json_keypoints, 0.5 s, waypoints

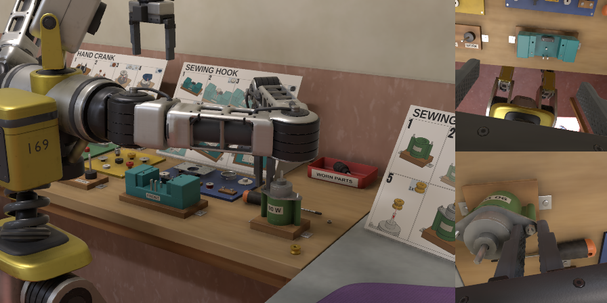R 378 -272 104, 0 0 -100, -28 96 0, 15. L 346 52 367, 0 0 -100, 0 -100 0, 110. Base. Camera -667 -1100 608, 71 64 -31, 67 -74 0
{"right": {"points": [377.7, -272.5, 224.5, 382.6, -289.1, 104.5, 372.8, -255.4, 104.5]}, "left": {"points": [346.2, 52.4, 486.6, 346.4, -12.7, 366.6, 346.1, 117.3, 366.5]}, "base": [0.0, 0.0, 0.000]}

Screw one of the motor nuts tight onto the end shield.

{"right": {"points": [377.9, -273.0, 221.2, 381.1, -282.1, 101.2, 374.5, -263.1, 101.3]}, "left": {"points": [345.9, 52.2, 486.9, 346.1, -12.9, 366.9, 345.9, 117.1, 366.8]}, "base": [0.0, 0.1, 0.000]}
